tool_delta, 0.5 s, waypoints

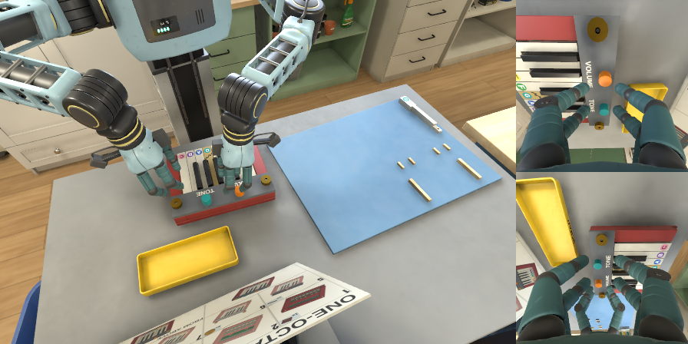R -208 478 364, 20 98 6, -28 0 96, 34, tips 19 -25 131, 19 25 131, -19 25 131, -19 -25 131. L -83 528 394, -20 98 -6, 28 0 -96, 34, tips 19 25 131, 19 -25 131, -19 -25 131, -19 24 131. Base. Camera 630, -4 79 62, 100 5 0

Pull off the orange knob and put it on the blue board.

R500500500500500500501i500500501m500500501r500500501 L500505531501499500499t500500500i500500500m500501500r500500500 B500500500
